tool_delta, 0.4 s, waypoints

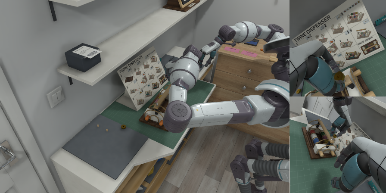R 401 821 1366, -17 98 -6, -93 -18 -32, 28, tips 21 34 153, 30 82 155, 6 82 154. L 170 846 1227, -1 100 0, 88 1 -47, 13, tips 22 -35 153, 24 -79 155, 8 -56 78. Base. Camera 1034, 0 63 78, 100 1 0

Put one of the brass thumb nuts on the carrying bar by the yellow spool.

R500500500500500500501t500500500i500501500 L500500511500499500487t502491498i502509498m500500500 B500500500
